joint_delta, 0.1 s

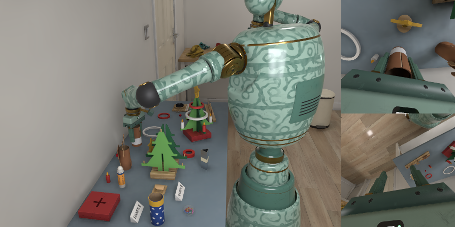R joints 103 70 -72 123 144 -125 68, 405 -300 1119, 14 8 -99, -50 87 0, 64. L joints 36 75 -49 97 99 -87 71, 401 470 820, 0 -1 -100, -44 90 -1, 49. Torso joints 324. Base. Camera -735 1032 1484, 76 -51 -40, -57 -82 -4

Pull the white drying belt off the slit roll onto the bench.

R493496508501495514484500 L505498502506506493491498 B500500500
